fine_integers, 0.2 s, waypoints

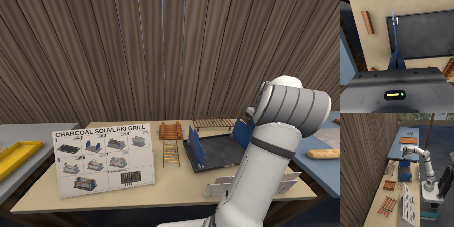R 474 -363 184, 0 1 -100, -10 100 1, 3. Base. Camera 13 142 597, 84 -8 -54, -9 -100 0
47427,-36283,18404,-1531,31354,122,291,0,0,0

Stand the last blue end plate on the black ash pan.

47346,-36272,18123,-1519,31378,94,0,18,0,-1
